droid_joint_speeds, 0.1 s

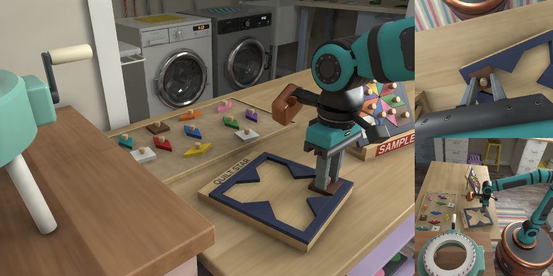R joints -5 -7 120 0 67 -6, 554 46 43, 0 0 -100, -19 98 0, 29. Base. Camera 185 498 418, 78 -41 -46, -48 -88 -3

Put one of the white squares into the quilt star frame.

[0.01, -0.02, -0.10, 0.00, 0.13, 0.08, 0.74, 0.000, 0.000, 0.00]
